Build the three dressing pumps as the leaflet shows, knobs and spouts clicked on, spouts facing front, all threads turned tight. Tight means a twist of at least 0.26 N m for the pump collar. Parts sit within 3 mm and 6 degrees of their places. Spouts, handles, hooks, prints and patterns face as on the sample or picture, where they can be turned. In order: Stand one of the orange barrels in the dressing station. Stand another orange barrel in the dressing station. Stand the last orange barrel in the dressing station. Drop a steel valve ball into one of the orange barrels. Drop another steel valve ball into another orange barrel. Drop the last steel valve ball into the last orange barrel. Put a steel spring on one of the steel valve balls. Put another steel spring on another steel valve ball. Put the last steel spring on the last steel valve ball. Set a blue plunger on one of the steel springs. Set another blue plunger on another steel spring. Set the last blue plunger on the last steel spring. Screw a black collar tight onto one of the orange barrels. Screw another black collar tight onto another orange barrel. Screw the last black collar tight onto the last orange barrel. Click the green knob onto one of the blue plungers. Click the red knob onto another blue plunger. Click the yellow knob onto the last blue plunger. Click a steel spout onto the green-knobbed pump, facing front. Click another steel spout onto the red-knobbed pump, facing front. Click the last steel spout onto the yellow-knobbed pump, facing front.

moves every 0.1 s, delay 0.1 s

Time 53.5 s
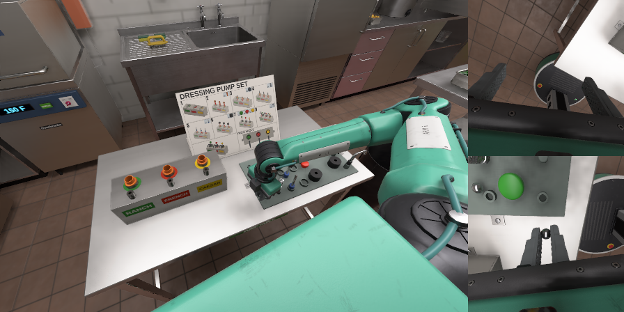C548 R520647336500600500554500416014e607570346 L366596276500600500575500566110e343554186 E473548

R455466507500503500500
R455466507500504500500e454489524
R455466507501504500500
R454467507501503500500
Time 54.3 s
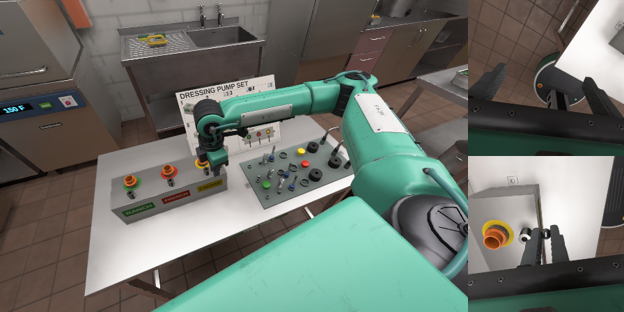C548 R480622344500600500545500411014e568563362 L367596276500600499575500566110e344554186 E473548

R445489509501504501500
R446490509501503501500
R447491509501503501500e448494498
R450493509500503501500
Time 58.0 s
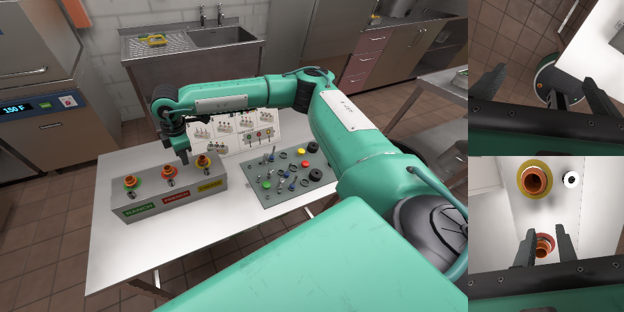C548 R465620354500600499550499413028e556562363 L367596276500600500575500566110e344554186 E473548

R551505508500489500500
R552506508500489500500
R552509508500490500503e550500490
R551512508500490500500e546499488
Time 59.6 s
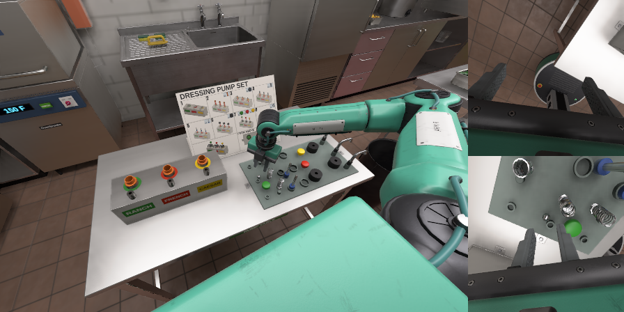C548 R527645363500600500585500447031e614566342 L367596276500600499575500566110e343554186 E473548

hold
R500511499
R500523499
R500531499
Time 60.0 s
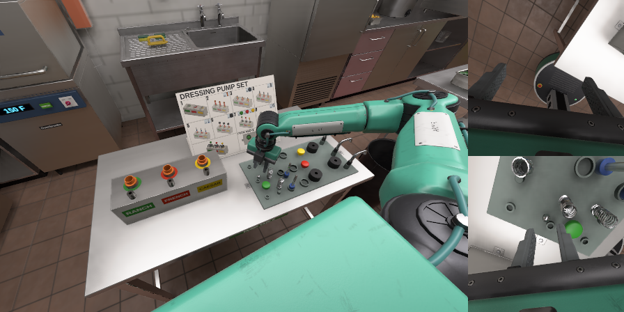C548 R527648364500600500585500447031e614567342 L367596276500600500575500566110e343554186 E473548

R500532500
R500525499
R501516499
R501507499
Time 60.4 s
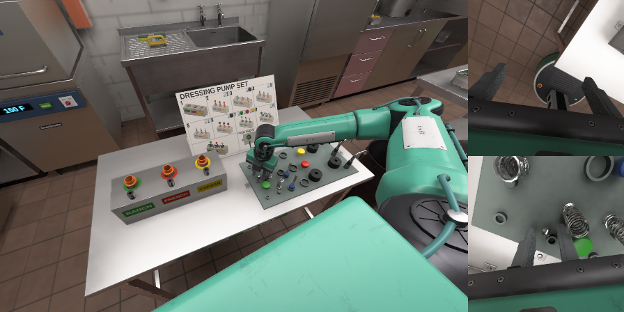C548 R527660363500600500585500447031e611572343 L367596276500600499575500566110e343554186 E473548

hold
hold
R500499500500500500480
hold
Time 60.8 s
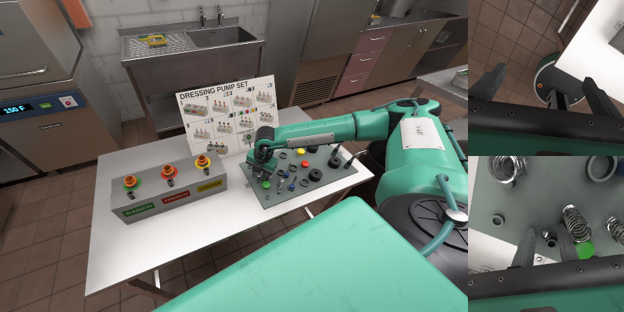C548 R527661364500600500585500447029e611572343 L367596276500600500575500566110e343554186 E473548

hold
R501499499
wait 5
R500499499
hold
hold
R500488499
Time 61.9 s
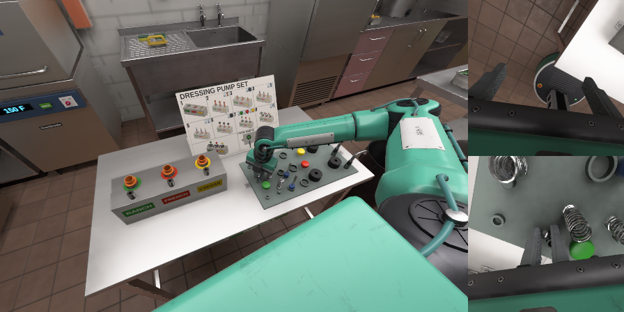C548 R527661363500600500585500447014e611572343 L367596276500600499575500566110e343554186 E473548

R499475499
R498460499
R494452499500501500500e503483501
R480455498500506500500e489486510
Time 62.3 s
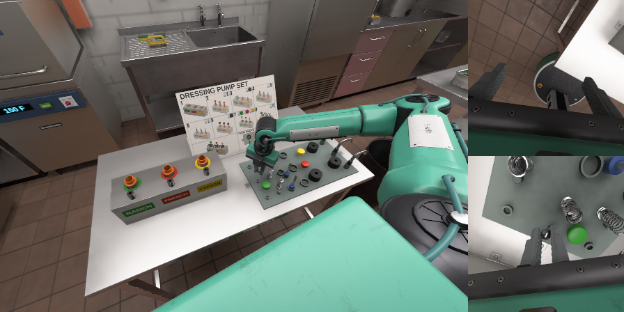C548 R526646363500600500584500446014e613567343 L367596276500600500575500566110e343554186 E473548

R465464498500512500500e474491519
R454470498500515500500
R451474498500515500500
R450475497500515500500
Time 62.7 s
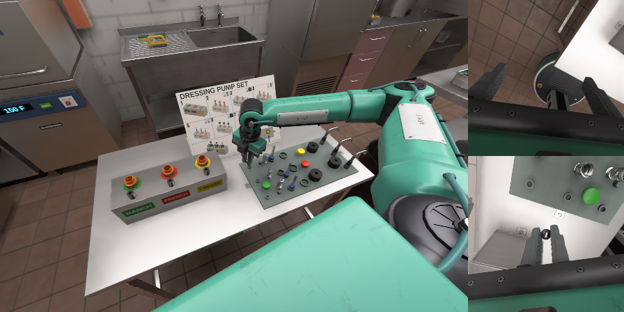C548 R508633363500600500572500431014e599565351 L367596276500600499575500566110e344554186 E473548

R451475496500515500500
R451475497500516501500
R451475497500516501500
R451475497500515501500e450489513
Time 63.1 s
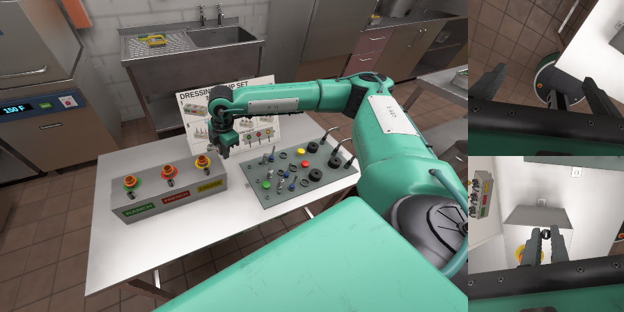C548 R487623362500600500554500416014e579563359 L367596276500600499575500566110e344554186 E473548

R454479497500514500500e453490510
R468493498500512500500
R482507499501510501500
R495509500
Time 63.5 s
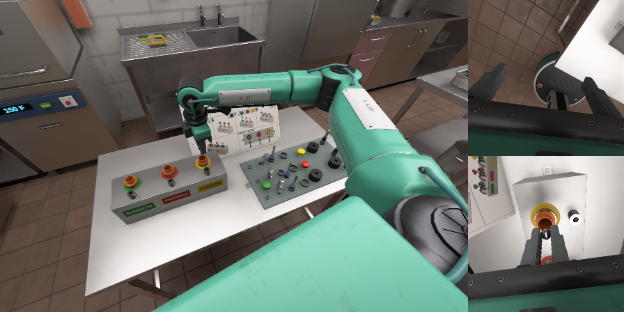C548 R473619362500600500538500408014e565561362 L367596276500600500575500566110e344554186 E473548

hold
R502500499500500500500
hold
R501500499
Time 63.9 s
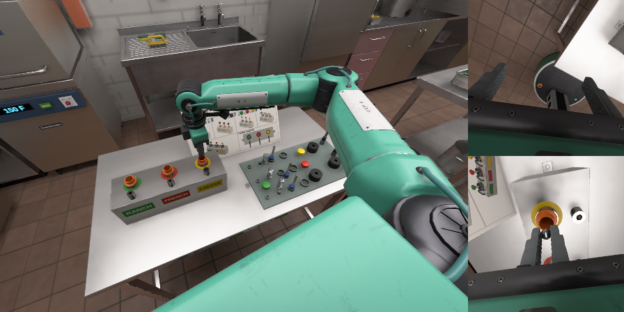C548 R472620362500600500537500407014e564562362 L367596276500600500575500566110e344554186 E473548

R501506499499500499500
R502513499498500499500
R502515499
R502512500
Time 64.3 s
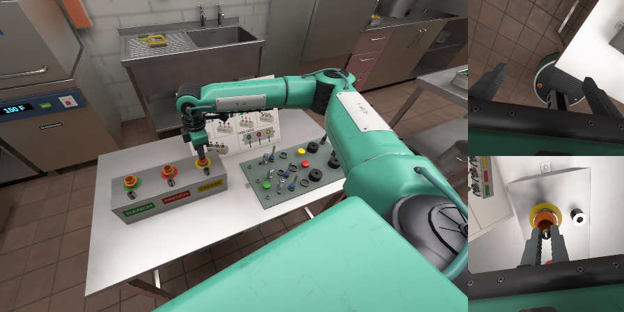C548 R472625362501600498537498407014e564564362 L367596276500600500575500566110e344554186 E473548

R501507500
hold
hold
hold
R502499499500500500511
